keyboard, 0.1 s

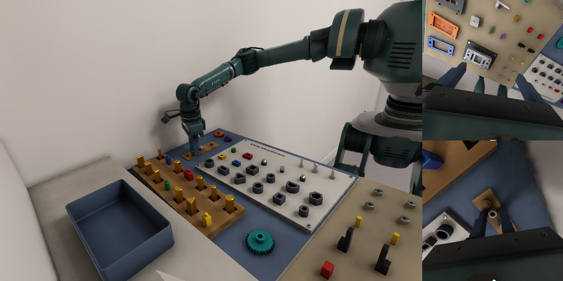R -92 403 742, -1 100 0, -35 -1 94, 28. L 416 149 246, 0 100 0, -83 0 56, 110. Base. Camera 420, -4 44 90, 100 8 0

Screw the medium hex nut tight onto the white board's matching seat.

R> x20
